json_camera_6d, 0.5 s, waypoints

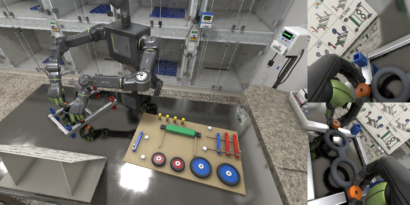R -563 6 977, -1 76 65, 16 64 -75, 20, tips 14 29 124, 24 63 125, 6 64 125, -10 40 62, -21 39 56. L -416 92 889, -2 75 66, 42 -59 69, 20, tips 16 -28 124, 23 -64 125, 6 -62 125, -10 -41 64, -21 -39 58. Base. Camera 725, 1 -73 -69
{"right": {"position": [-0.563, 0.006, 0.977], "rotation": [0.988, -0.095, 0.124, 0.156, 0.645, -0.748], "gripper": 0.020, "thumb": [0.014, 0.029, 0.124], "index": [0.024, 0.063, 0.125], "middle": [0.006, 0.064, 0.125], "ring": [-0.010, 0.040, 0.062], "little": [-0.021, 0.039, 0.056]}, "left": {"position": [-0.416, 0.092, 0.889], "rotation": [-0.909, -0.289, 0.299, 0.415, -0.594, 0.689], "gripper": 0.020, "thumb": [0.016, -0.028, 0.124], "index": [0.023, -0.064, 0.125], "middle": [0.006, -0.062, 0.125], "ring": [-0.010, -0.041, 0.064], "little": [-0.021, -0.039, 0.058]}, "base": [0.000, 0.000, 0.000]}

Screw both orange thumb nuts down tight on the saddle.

{"right": {"position": [-0.562, 0.006, 0.977], "rotation": [0.981, 0.142, -0.133, -0.194, 0.635, -0.748], "gripper": 0.004, "thumb": [0.017, 0.044, 0.120], "index": [0.022, 0.055, 0.123], "middle": [0.006, 0.055, 0.122], "ring": [-0.010, 0.041, 0.057], "little": [-0.021, 0.040, 0.053]}, "left": {"position": [-0.416, 0.092, 0.889], "rotation": [-0.711, -0.485, 0.508, 0.702, -0.455, 0.548], "gripper": 0.004, "thumb": [0.016, -0.045, 0.119], "index": [0.022, -0.055, 0.122], "middle": [0.006, -0.055, 0.122], "ring": [-0.010, -0.041, 0.060], "little": [-0.021, -0.040, 0.054]}, "base": [0.000, 0.000, 0.000]}
